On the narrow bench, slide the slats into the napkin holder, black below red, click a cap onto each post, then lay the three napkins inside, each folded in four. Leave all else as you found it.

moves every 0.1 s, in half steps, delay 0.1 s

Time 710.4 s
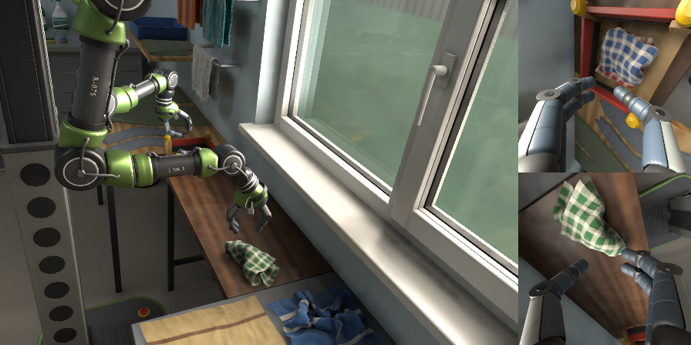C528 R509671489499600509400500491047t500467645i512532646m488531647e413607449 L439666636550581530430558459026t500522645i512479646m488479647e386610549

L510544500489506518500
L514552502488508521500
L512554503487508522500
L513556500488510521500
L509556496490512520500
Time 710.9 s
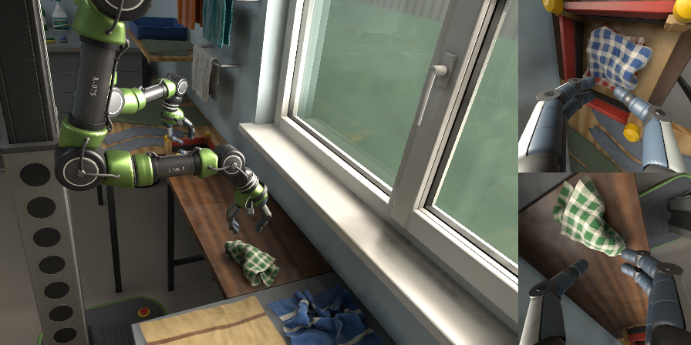C528 R509671489499600509400500491047t500467645i512532646m488531647e413607449 L441676636540589521421546459026t500522645i512479646m488479647e389611556

L510554487494510515500
L508552481
L509548476
L508542474
L508532477
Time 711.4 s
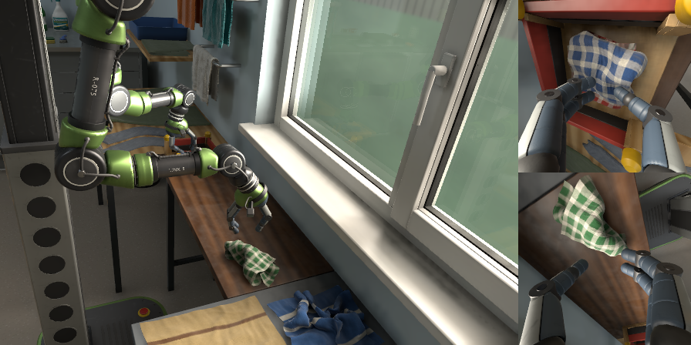C528 R509671489499600509400500491047t500467645i512532646m488531647e413607449 L444686633534593516416538461026t500522645i512479646m488479647e392611561

L506524481
L503516488
Lt500500501
hold
Lt500501501
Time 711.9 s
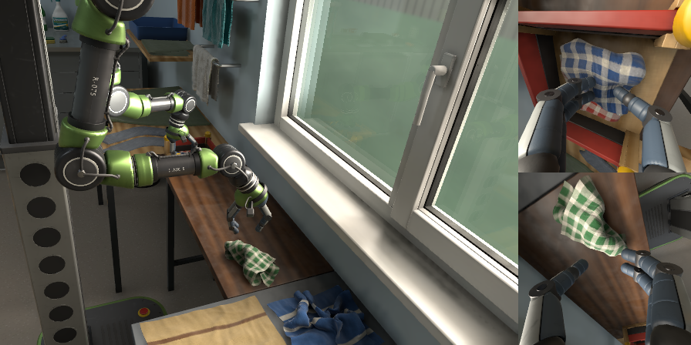C528 R509671489499600509400500491047t500467645i512532646m488531647e413607449 L445690631534593516416538461025t500521645i512479646m488479647e392611561

hold
hold
L500486500t500502500
L497470500502500496500
L496448501502500493500t500502500
L491432502504500489500
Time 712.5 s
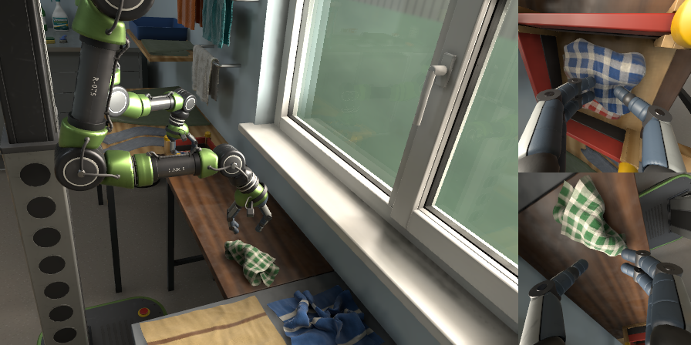C528 R509671489499600509400500491047t500467645i512532646m488531647e413607449 L445688631535592516416538461026t500522646i512479646m488479647e392611560

L486420505508496484500t500499500
L483416508510494480500t500499500
L479420508512492476500
L480428510512492476500
L482440509512492479500
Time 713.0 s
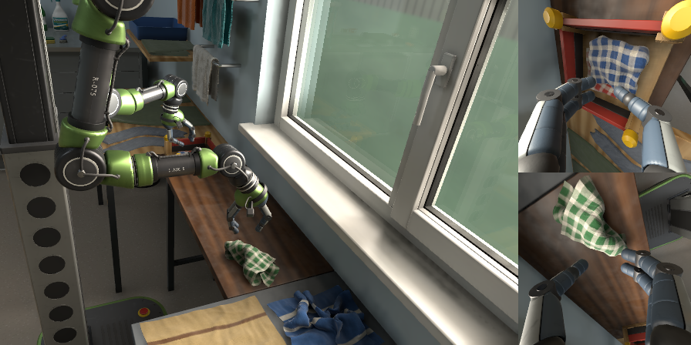C528 R509671489499600509400500491047t500467645i512532646m488531647e413607449 L442673632545587522423550461026t500522646i512479646m488479647e387611553

L486454505508494484500
L491472504504496489500
L494486502
hold
hold
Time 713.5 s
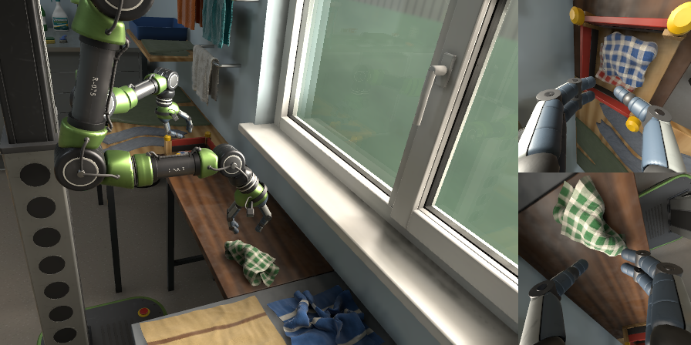C528 R509671489499600509400500491047t500467645i512532646m488531647e413607449 L440666633552581528429558461026t500522646i512479646m488479647e385610548

hold
R505502494498506504500t500499500i500501500m500502500
R513504488497512510500
R524510479496522518500
R535512474496528525500t500499500
R540516470496534531500
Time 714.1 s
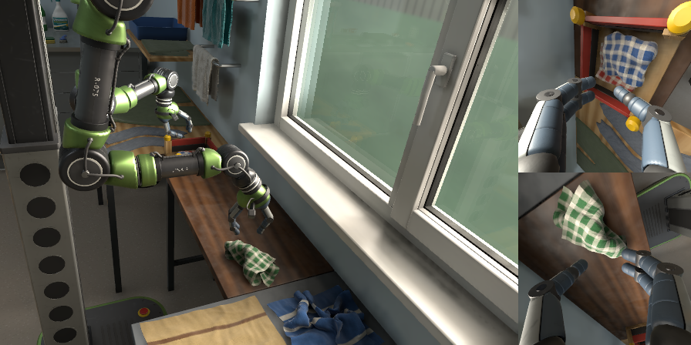C528 R511672488496600508400496496049t500467645i512532646m488533647e416608451 L440666633552581528429559461026t500522646i512479646m488479647e385610548

R545516466497536532500
R544516465497536532500
R542516463500536533500 L499498498
R542516463500536533500
R542518463502536533500
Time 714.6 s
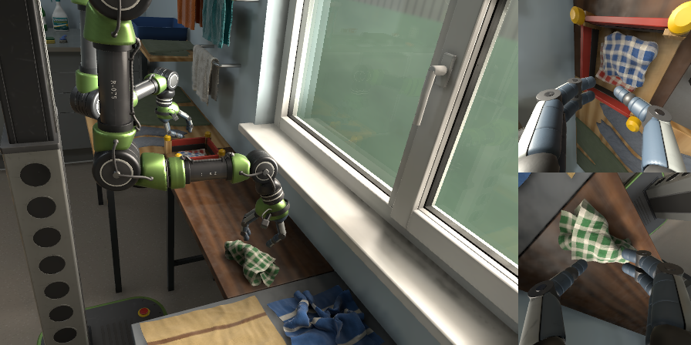C528 R519676482476597509405475520049t500466645i512532646m488533646e432611458 L440666633552581528429559461026t500522646i512479646m488479647e385610548

R541524464505534534500
R536534468508534531500
R529548476510532530500
R521558482512528526500
R513554488511522522500
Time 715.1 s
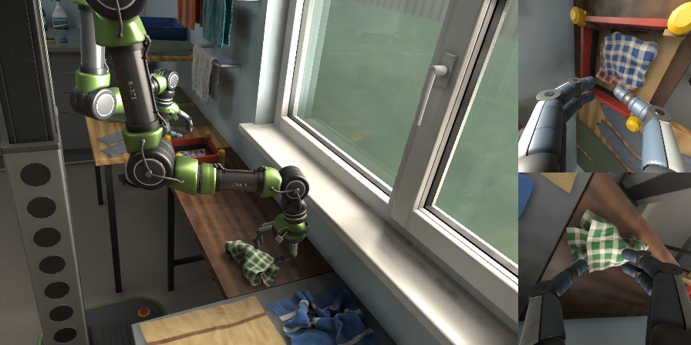C528 R526681476459589521420454539049t500466645i512532646m488533646e451610461 L440666633552581528429559461026t500522646i512479646m488479647e385610548

R508544491509518516500
R504528495
R500514497504506505500
hold
hold
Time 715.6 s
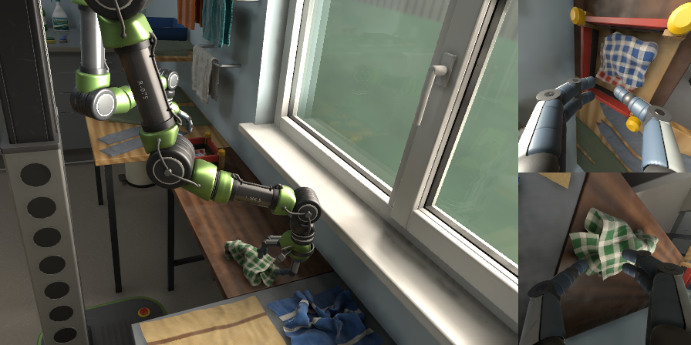C528 R528690474452582531431443545049t500466645i512532646m488533646e461608460 L440666633552581528429559461026t500522646i512479646m488479647e385610548

hold
hold
R491500502
R482502503
R473502508
R468502511
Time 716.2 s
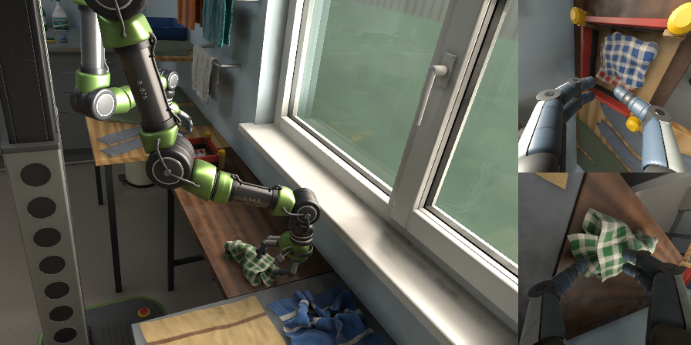C528 R527690475452582531432442545049t500466645i512532646m488533646e460608460 L440666633552581528429559461026t500522646i512479646m488479647e385610548

R471502514
R471502514
R478500511
R483498508
R489498506
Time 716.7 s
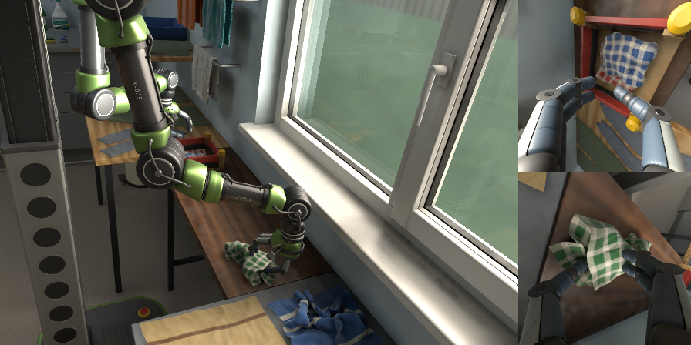C528 R522690477452582531431443545049t500466645i512532646m488533646e455609460 L440666633552581528429559461026t500522646i512479646m488479647e385610548

hold
hold
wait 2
R498494504
R497490510
R496488515
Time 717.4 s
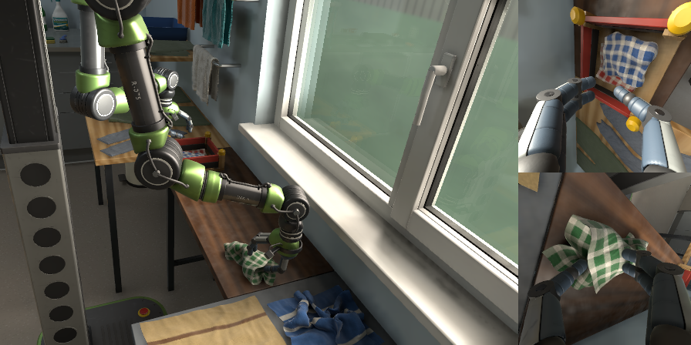C528 R521690478452582531431442545049t500466645i512532646m488533646e454609461 L440666633552581528429559461026t500522646i512479646m488479647e385610548

R498488517
R498488517
R498490517
R497492512
hold
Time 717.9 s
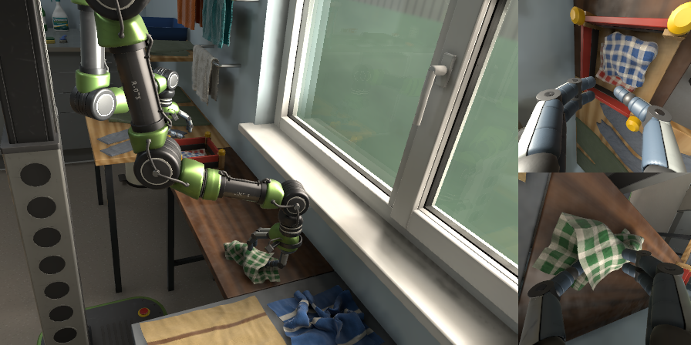C528 R521688481452582531431443545049t500466645i512532646m488533646e453609461 L440666633552581528429559461026t500522646i512479646m488479647e385610548

hold
R500498500
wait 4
R499500498
hold
hold
R504498499t500505500i500496500m500495500
R507498500
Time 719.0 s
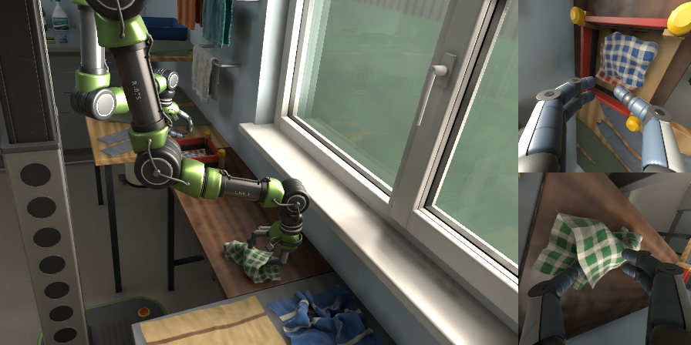C528 R521688482452582531431442545049t500466645i512532646m488533646e453609461 L440666633552581528429559461026t500522646i512479646m488479647e385610548

R508496501t500505500i500496500m500495500
R507496500t500505500i500496500m500495500
R506496501t500505500i500496500m500495500
R504496499t500505500i500496500m500495500
R504498499t500505500i500496500m500495500
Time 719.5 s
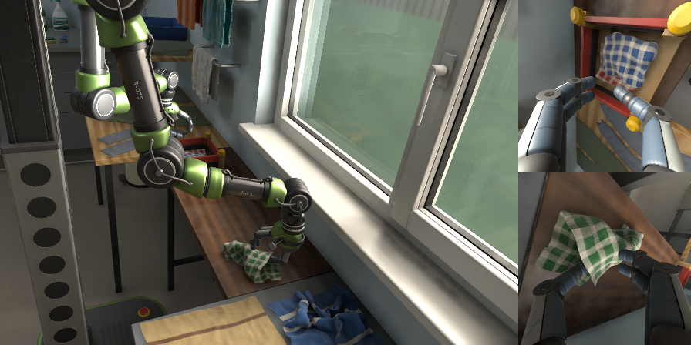C528 R523687482452582531431442545036t500473645i512527646m488526647e455609461 L440666633552581528429559461026t500522646i512479646m488479647e385610548

R504498499t500505500i500496500m500495500
R504500499t500505500i500496500m500495500
R506500498t500505500i500496500m500495500
R506500498t500505500i500496500m500495500
R506500498t500505500i500496500m500495500
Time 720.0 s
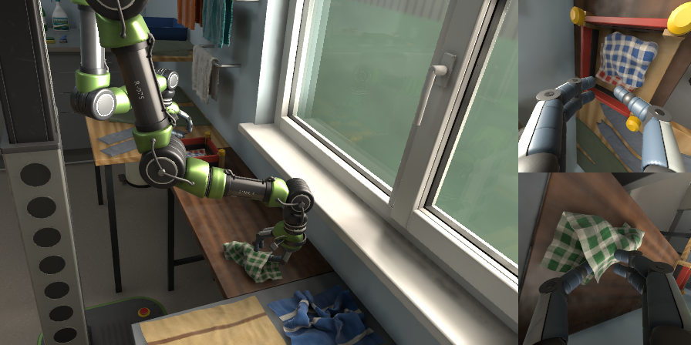C528 R524687482452582531431442545022t500481645i512521646m488519647e456609461 L440666633552581528429559461026t500522646i512479646m488479647e385610548

R503500498t500505500i500496500m500495500
R503500498t500505500i500496500m500495500
R503500498t500505500i500496500m500495500
R506502498t500505500i500496500m500495500
R506502498t500505500i500496500m500495500
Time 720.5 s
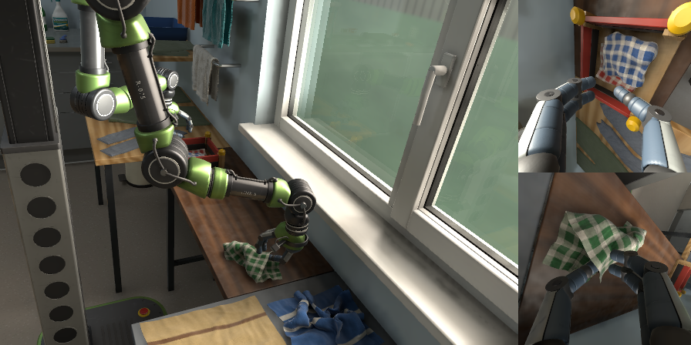C528 R525687482452582531431442545008t500488646i512515646m488512647e457609462 L440666633552581528429559461026t500522646i512479646m488479647e385610548

Rt500505500i500496500m500495500
R502500499t500505500i500496500m500495500
Rt500505500i500496500m500495500
Rt500505500i500496501m500494500
Rt500505499i500495500m500493499
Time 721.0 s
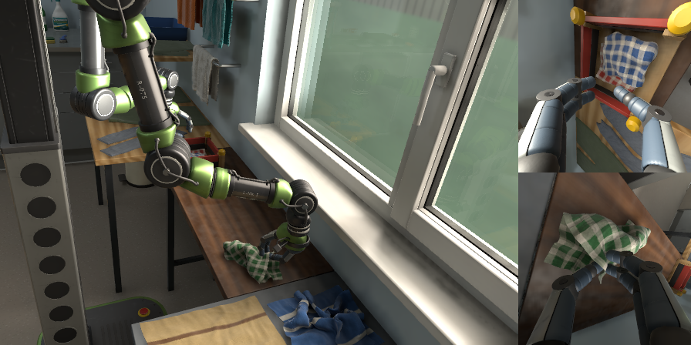C528 R526688482452582531431442545000t500494647i512510647m488507648e458608462 L440666633552581528429559461026t500522646i512479646m488479647e385610548

Rt500502499i500494500
Ri500493499m500496498
Ri500492499
Rt500506498i500497499m500494498
Rt500517491i500489494m500485493
Rt500528484i500481489m500477488
Rt500534476i500474484m500471482
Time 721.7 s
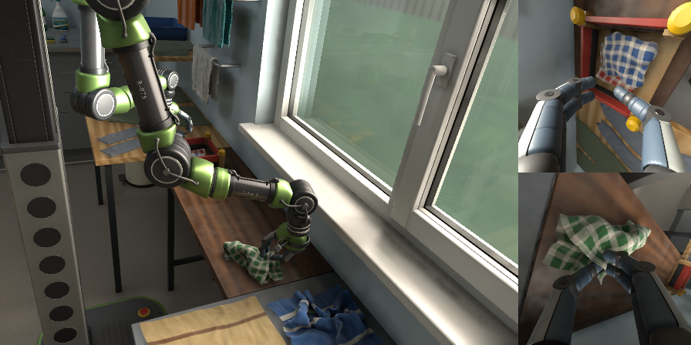C528 R526688482452582531431442545000t500493647i512506648m488505648e458608462 L440666633552581528429559461026t500522646i512479646m488479647e385610548

Ri500475485m500471483
Rt500531478
Rt500530479i500476486m500473484
hold
hold
R496482505500508500500 L504494489498498497500t500503500i500496500m500497500
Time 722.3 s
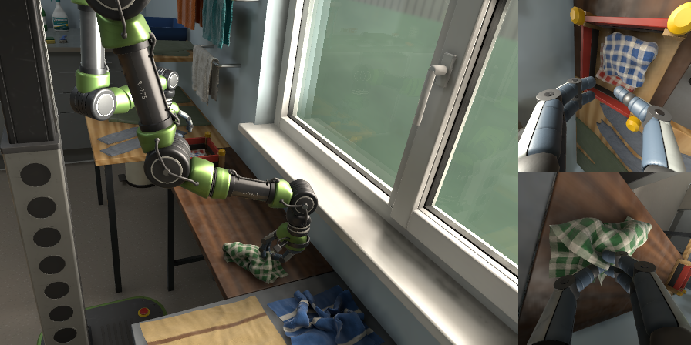C528 R526688482452582531431442545000t500497645i512505646m488503647e458608462 L440666633552581528429559461026t500522646i512479646m488479647e385610548

R494462512501516502500 L510488477494498492500t500512500i500488500m500488500
R491434524502530503500 L517480460489498486500
R487414532505540506500 L523474448484496479500
R486406538506546505500 L525474441482496479500
R483408540508548507500 L527474442480496480500
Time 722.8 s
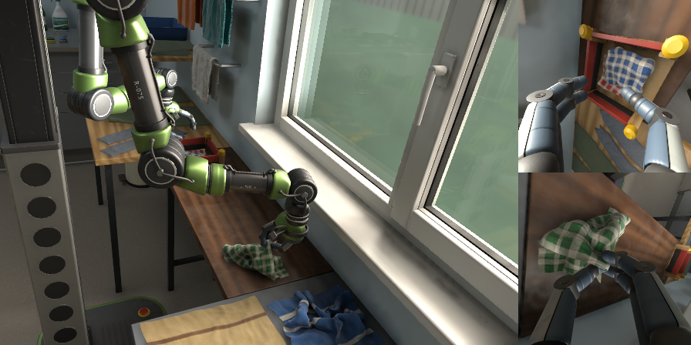C528 R525678486456581540440441554000t500497645i512504646m488503647e455609461 L444663627557578524434561456049t500533646i512468646m488468647e384610545

R482418539508550507500 L525480444480498483500
R482428539508550507500 L523486448479498486500
R480438537508550507500 L521492452478496491500
R482444536509550506500 L519494456478496491500
R479448536509550506500 L519496456478496494500
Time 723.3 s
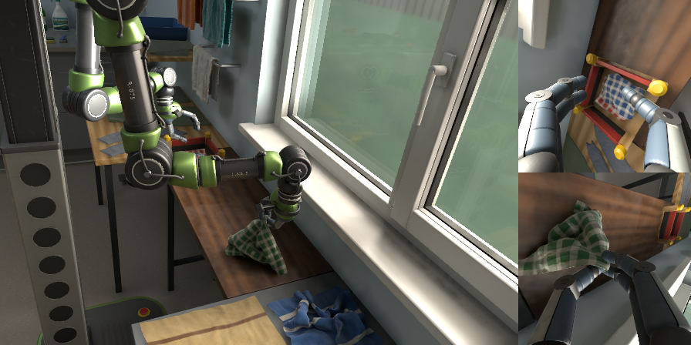C528 R522663494470577556464436568000t500497645i512504646m488502647e448610461 L449660617564575515442561446050t500534646i512467646m488467647e382609542

R479450536510550503500 L516498455478496494500
R479450536510550503500 L516498455477496492500
R479450536510550503500 L516498455478496491500
R479450536511550502500 L518498457478496491500
R478452537511550502500 L518500457478496491500
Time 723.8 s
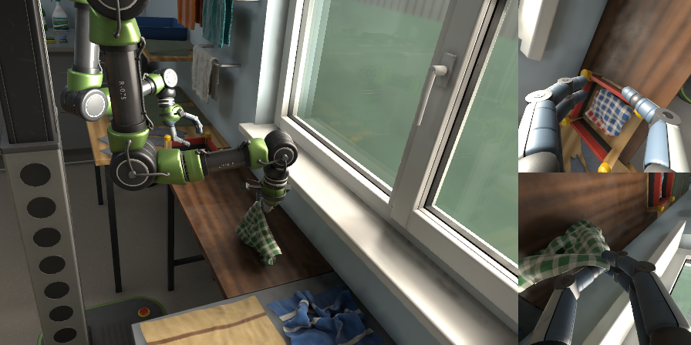C528 R519653501490573568489431572000t500497645i512504646m488503647e440611459 L453659608568573506446555436050t500534646i512467646m488467647e381609542

R478452537510550500500 L518500457478494491500
R478454537510550500500 L518500457477494490500
R478456537509550498500 L518500454477494490500
R479458538509550498500 L518502454476496491500
R480460537509550498500 L518504451474496492500
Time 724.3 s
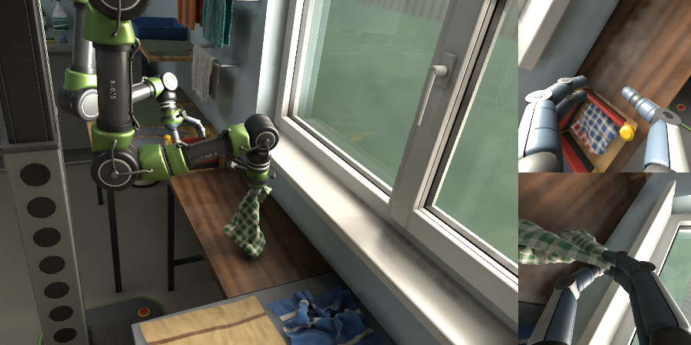C528 R515644509514569571513427567000t500498644i512504646m488503647e430611457 L457659599572569498452548426050t500534646i512467646m488467647e379608541

R480464537509550498500 L520506450472496493500
R480468537508550497500 L520506447472496493500
R480470537508550497500 L520508447471498494500
R479472538505550496500 L520508447471498494500
R480472537505550496500 L520508447470498493500
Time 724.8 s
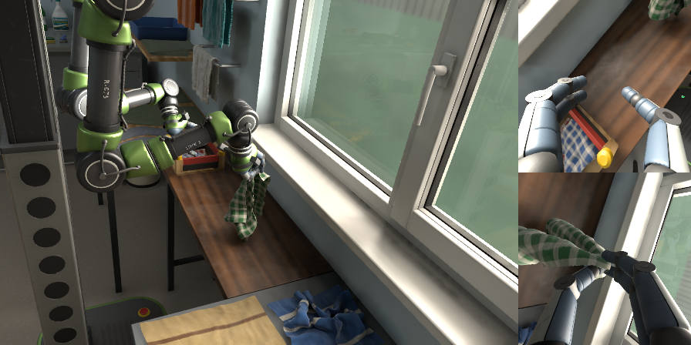C528 R512637516539565565533424556000t500498644i512504646m488503647e423609452 L461661589575565488456535417050t500534646i512467646m488467647e378608541

R479472538505550496500 L520510447470496493500
R480472537506552495500 L520510447470496493500
R482472539506552495500 L520510447470494493500
R482472539506552495500 L520510447470494490500
R482472539505550496500 L520510447470494490500
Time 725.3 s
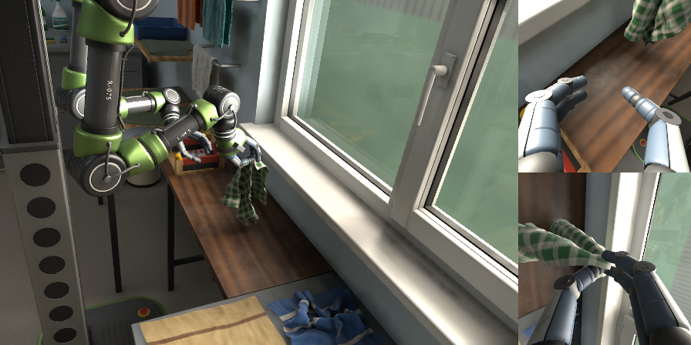C528 R509632524561562550547421539000t500498644i512504646m488503647e423609446 L466662579578558477460519411050t500534646i512467646m488467647e377608541

R482472539504550495500 L520510447470492490500
R480474537504548495500 L519508448473492490500
R484476535504544495500 L517508452476492491500
R486480528502536496500 L514506462480494493500
R491484522503528498500 L510506470484496495500
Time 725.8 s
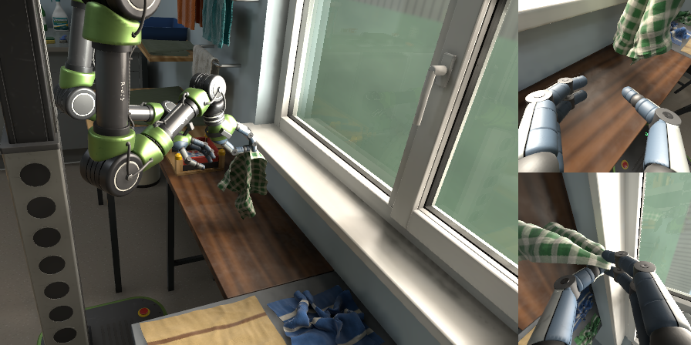C528 R506627531576558529554419521000t500498644i512504646m488503647e430610449 L470664568583548472465505406050t500534646i512467646m488467647e375608542

R492490513 L506502481489498496500
hold
R497496500500504500500
R499498498 L499500498
hold
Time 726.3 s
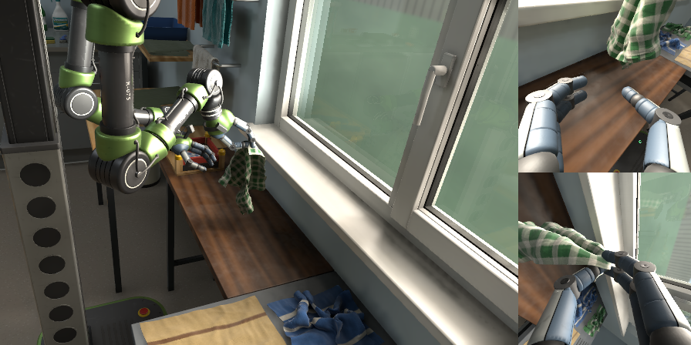C528 R506625533579558522556418515000t500498644i512505646m488503647e434611452 L471665566585544470467500406050t500534646i512467646m488467647e374608542

hold
hold
hold
hold
hold
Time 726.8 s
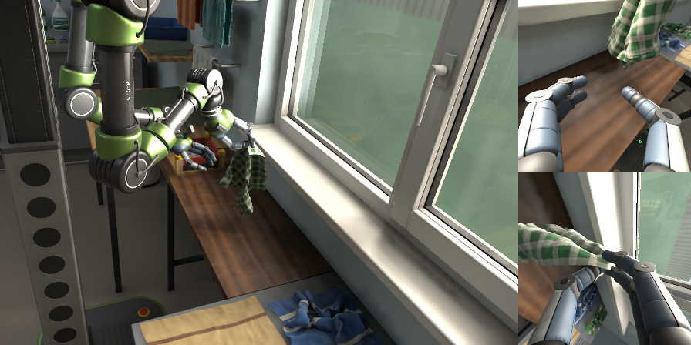C528 R506625533579558521556418515000t500498644i512505646m488503647e434611453 L471665566585544470467500406050t500534646i512467646m488467647e374608542

hold
hold
hold
hold
hold
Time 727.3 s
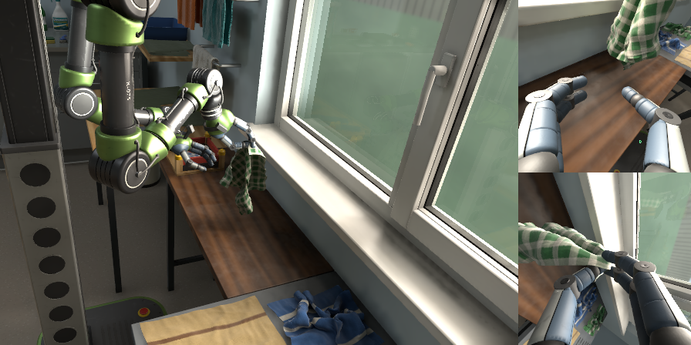C528 R506625533579558521556418515000t500498644i512505646m488503647e434611453 L471665566585544470467500406050t500534646i512467646m488467647e374608542

hold
hold
hold
hold
hold
